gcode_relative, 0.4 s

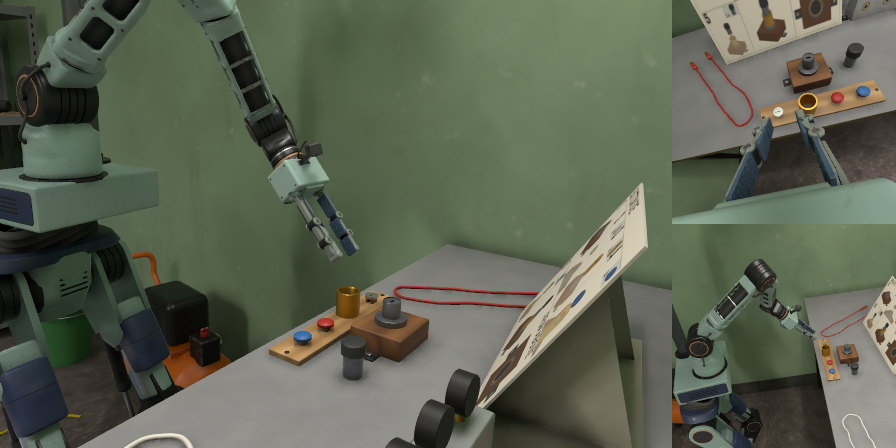R 519 198 109, 66 -9 -75, -12 -99 1, 42. Camera 926 -613 389, -44 86 -25, 88 47 4

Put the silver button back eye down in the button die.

G91 G1 X8.7 Y6.1 Z-10.4
